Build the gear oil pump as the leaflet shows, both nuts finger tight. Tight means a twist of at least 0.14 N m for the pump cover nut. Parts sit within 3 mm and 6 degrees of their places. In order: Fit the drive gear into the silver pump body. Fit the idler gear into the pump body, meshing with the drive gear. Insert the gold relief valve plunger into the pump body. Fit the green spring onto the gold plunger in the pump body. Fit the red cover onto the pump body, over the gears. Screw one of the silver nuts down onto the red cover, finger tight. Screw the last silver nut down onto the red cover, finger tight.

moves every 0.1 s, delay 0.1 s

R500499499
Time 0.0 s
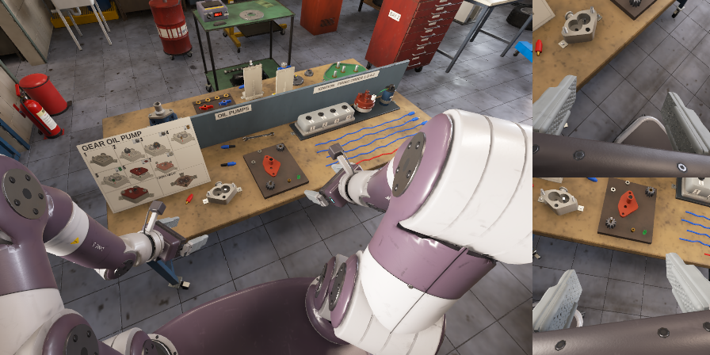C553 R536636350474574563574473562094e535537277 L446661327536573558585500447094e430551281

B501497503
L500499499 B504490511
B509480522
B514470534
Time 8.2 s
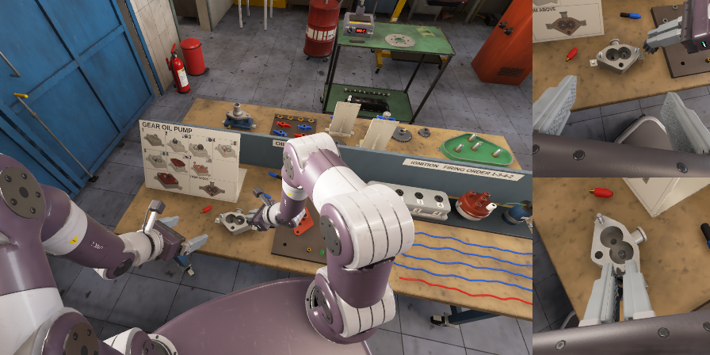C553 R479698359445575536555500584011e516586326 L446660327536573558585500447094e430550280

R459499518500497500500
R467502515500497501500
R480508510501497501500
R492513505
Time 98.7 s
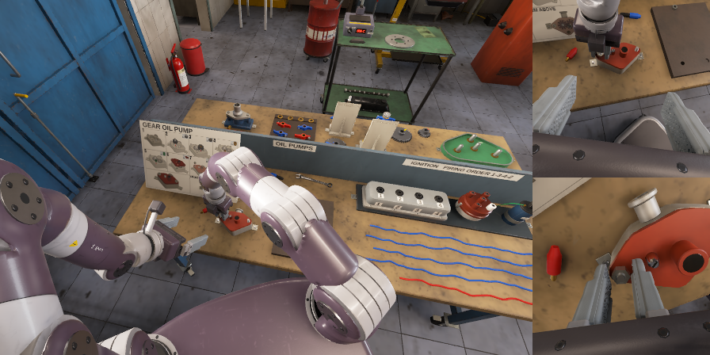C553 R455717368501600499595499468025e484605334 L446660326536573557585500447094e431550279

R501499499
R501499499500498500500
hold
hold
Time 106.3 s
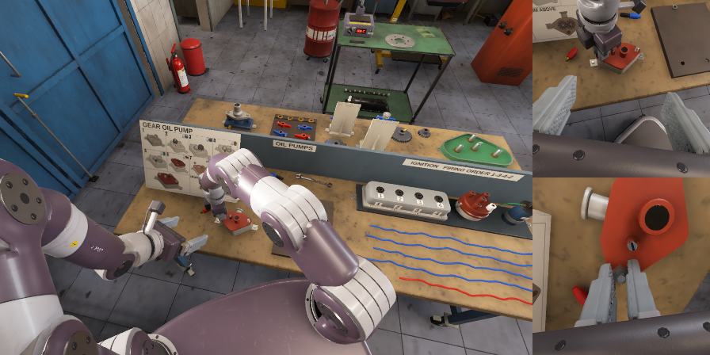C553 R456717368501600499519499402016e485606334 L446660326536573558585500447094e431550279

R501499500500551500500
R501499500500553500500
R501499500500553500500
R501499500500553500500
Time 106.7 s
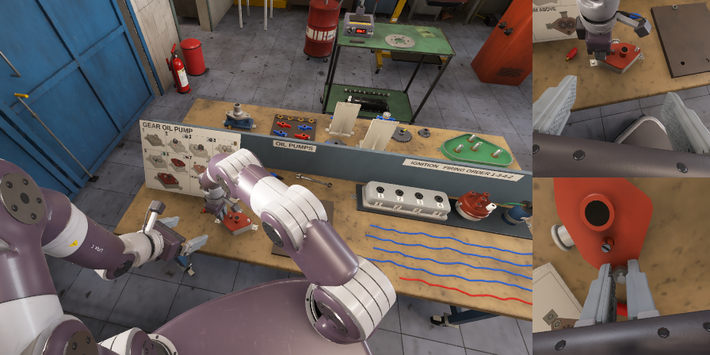C553 R456717368501600499451499413016e485606334 L446660327536573558585500447094e431550279

R501499500501553500500
R501499500501554500500
R501500500500553500500
R501500500500553500500
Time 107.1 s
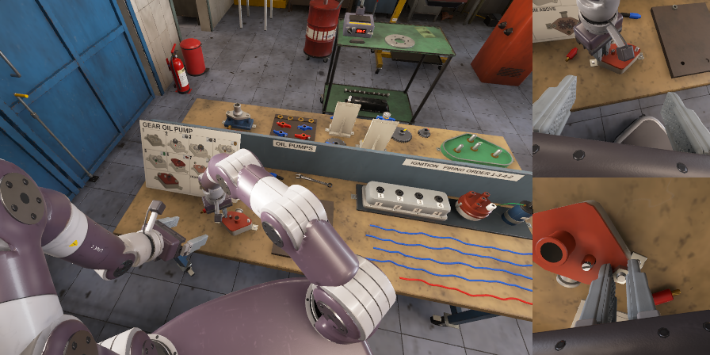C553 R456717368501600499404500471016e485606334 L446660327536573558585500447094e431550279

R501500500501554500500
R501500500501553500500
R501500500500553500500
R502499500500553500500
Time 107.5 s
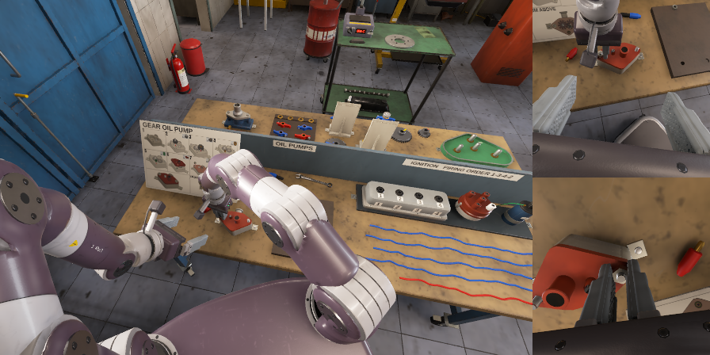C553 R455717368501600499416501554016e485606334 L446660327536573558585500447094e431550279

R502499500500553500500
R502499500500553500500
R502499500501552500500
R502499500501545500500
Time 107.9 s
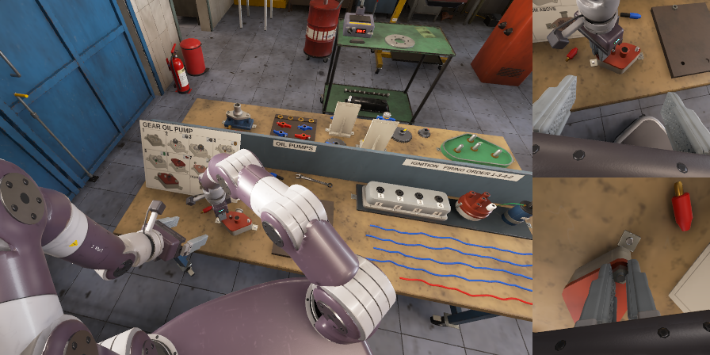C553 R455717368500600499477501597016e485606334 L446660326536573558585500447094e431550279

R502499500500535500500
R502499500500526500500
R502499500500519500500
R502499500500511500500
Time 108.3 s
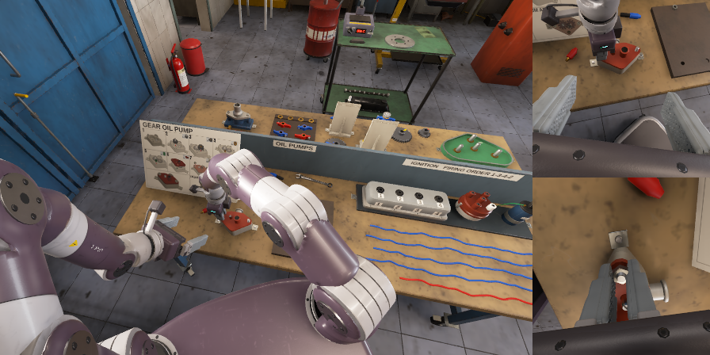C553 R455717368500600499521501598016e485606334 L446660326536573558585500447094e431550279

hold
hold
R502499500501501500510
R502499500501500500509
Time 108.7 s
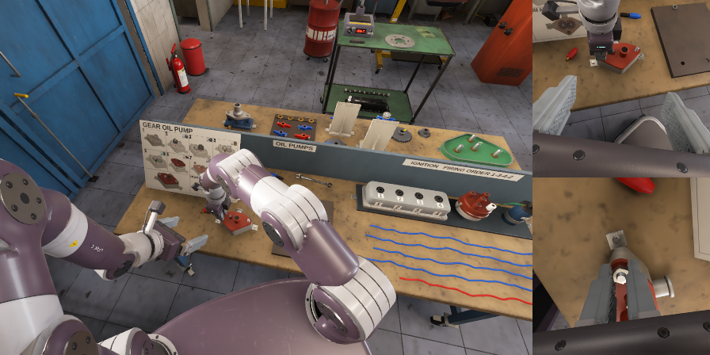C553 R455717368500600499530501595016e485606334 L446660326536573558585500447094e431550279

hold
hold
R500497499
R500488499
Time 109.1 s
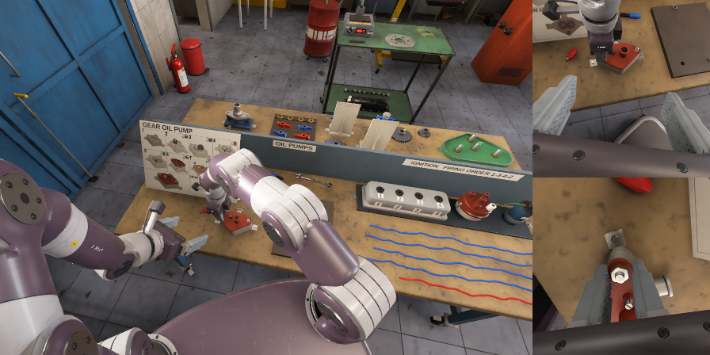C553 R456717368500600499530501595025e485606334 L446660326536573558585500447094e431550279

R503478499500498500500
R514477503500492500500
R527484506500485499500
R536492509500481499500
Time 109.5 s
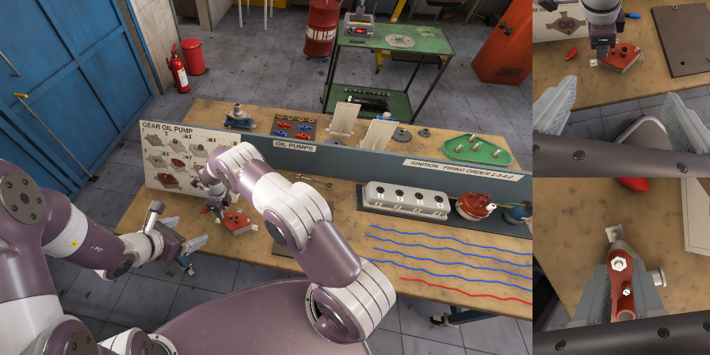C553 R458710368500600500525500597025e487599334 L446660326536573558585500447094e431550279

R538497511500481500500
R539500511500481499500
R538499511500481499500
R539499510500481499500
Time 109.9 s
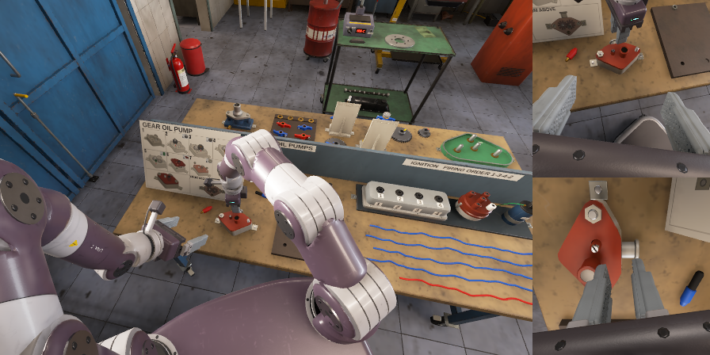C553 R472708373500600500498500600025e495595338 L446660326536573558585500447094e431550279

R539499510500481500500
R539499510500481500500
R539499510500481499500
R538499510501481499500
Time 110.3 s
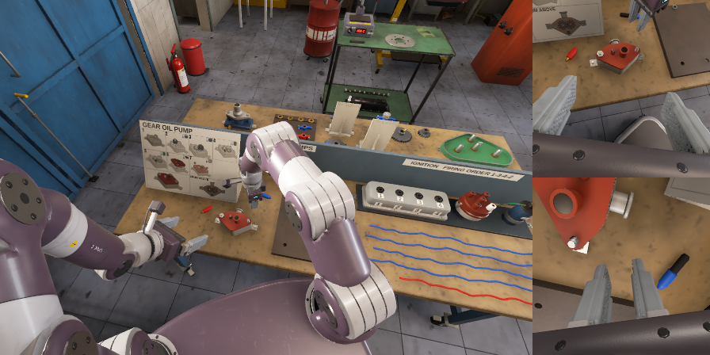C553 R490708378500600499467501595025e507592343 L446660326536573558585500447094e431550279

R538499510501481499500
R538499510500481499500
R539499510500481499500
R538499510500481499500
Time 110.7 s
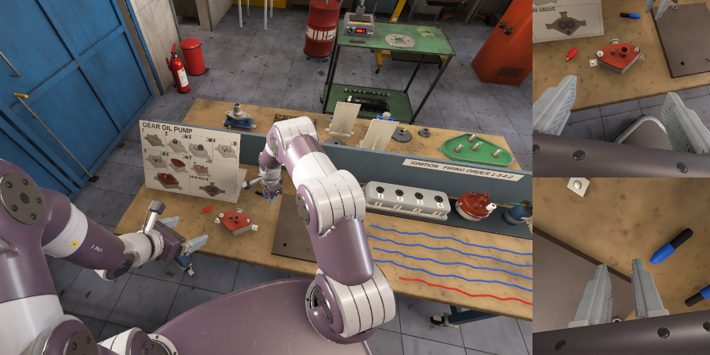C553 R504708381500600500446500584025e514592345 L446660326536573558585500447094e431550279

R538499510500481500500
R539499511500481500500
R538499510501481499500
R537499510501481499500
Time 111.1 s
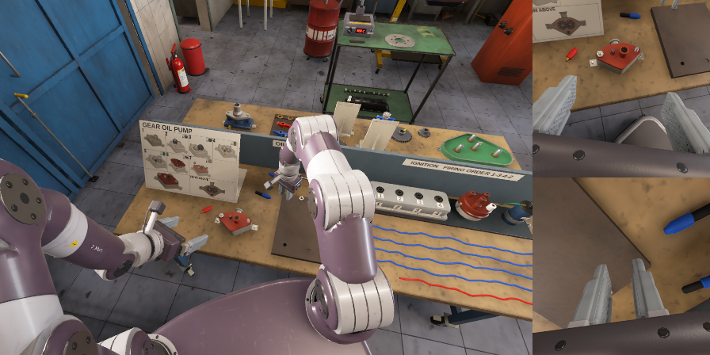C553 R520708386500600500425500566025e525592348 L446660326536573558585500447094e431550278

R535499509500482499500
R529503507500485499500
R520507505500488499500
R509506502
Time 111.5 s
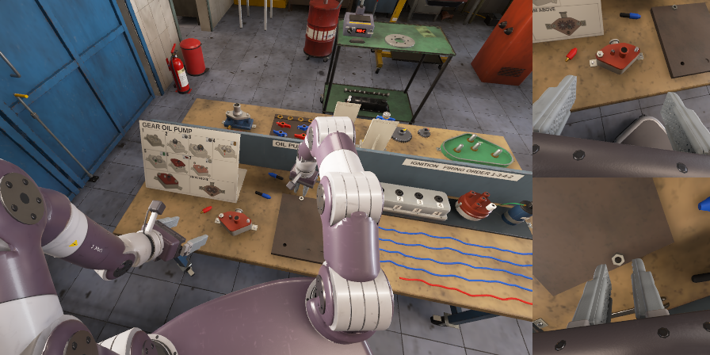C553 R534709390500600500411500545025e534595349 L446660326536573558585500447094e430550279

R502502500500498500500
hold
hold
hold
